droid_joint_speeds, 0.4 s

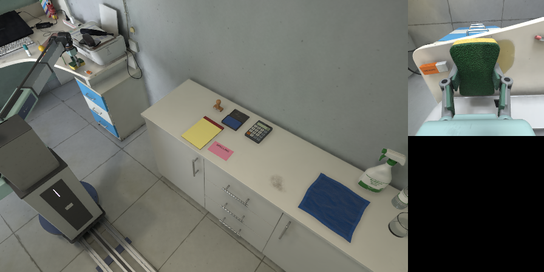R joints 54 94 215 221 0 -94 36, 573 -725 423, 0 0 -100, 100 -1 0, 55. Torso joints 562. Base. Camera -1381 -8 1648, 42 -49 -77, -77 -64 -1

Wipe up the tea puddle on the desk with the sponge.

[-0.02, -0.07, 0.005, 0.005, 0.00, 0.06, 0.00, 0.46, 0.000, 0.000, 0.000, 0.000]
